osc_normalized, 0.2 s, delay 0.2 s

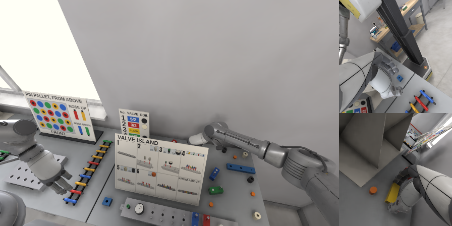R 606 -41 19, 0 0 -100, -12 99 0, 61, tips 12 12 134, 26 88 135, 7 89 135, -11 44 71. L 257 463 202, 0 0 -100, 36 93 0, 45, tips 14 -20 134, 26 -81 136, 6 -81 135, -11 -44 71. Base. Head 11 43. Camera 137 18 769, 72 13 -69, 18 -98 0

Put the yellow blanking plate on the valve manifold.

[0.001, 0.005, 0.115, 0.000, 0.000, 0.000, 0.16, -0.004, 0.012, -0.001, -0.001, -0.010, 0.001, 0.002, -0.015, 0.000, 0.000, 0.000, -0.017, 0.000, 0.000, 0.000, 0.000, 0.000, 0.000, 0.13, 0.000, 0.000, 0.000, 0.000, 0.000, 0.000, 0.000, 0.000, 0.000, 0.000, 0.000, 0.000, 0.000, 0.000, 0.000, 0.000, 0.000]
